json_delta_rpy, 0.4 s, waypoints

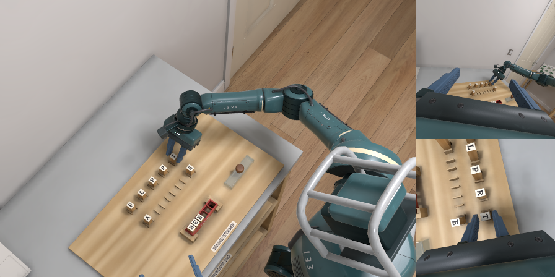R 563 -230 47, 12 39 -91, 96 -30 0, 30. L 412 167 314, 64 -76 -7, -75 -65 10, 110. Base. Camera 224 457 1628, 15 -44 -89, -94 -34 1

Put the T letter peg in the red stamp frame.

{"right": {"position": {"x": 0.5, "y": -0.1, "z": 0.4}, "grip": 0.00}, "base": {"forward": -0.1, "left": 0.0, "turn_left": 0.0}}
